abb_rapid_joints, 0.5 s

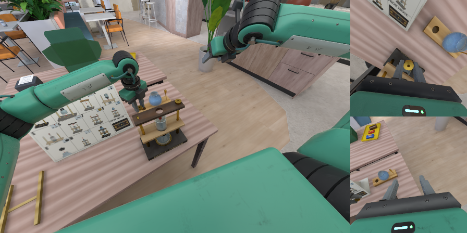R joints 143 70 -120 130 -104 74 65, 539 -331 1147, 71 -4 -71, -6 -100 0, 60. L joints 86 19 -80 97 -93 100 117, 554 5 962, 1 1 -100, 63 -78 0, 26. Torso joints 575. Base. Camera 128 -27 1362, 61 -21 -77, -33 -94 0
T_ROB_R: MoveAbsJ [143.0,69.6,-119.7,130.0,-103.9,73.5,64.7], vmax, fine, tool0;
T_ROB_R: g_MoveTo 59.8;
T_ROB_L: MoveAbsJ [86.1,18.5,-79.7,97.4,-93.4,99.7,117.2], vmax, fine, tool0;
T_ROB_L: g_MoveTo 26.5;
Set_torso [575.5];
Set_base [0.0,0.0,0.0];

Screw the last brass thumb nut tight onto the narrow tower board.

T_ROB_R: MoveAbsJ [143.2,69.5,-119.9,130.0,-103.7,73.5,64.6], vmax, fine, tool0;
T_ROB_L: MoveAbsJ [100.4,21.7,-81.4,106.8,-77.2,99.2,138.8], vmax, fine, tool0;
T_ROB_L: g_MoveTo 0.0;
Set_base [0.0,0.1,0.0];
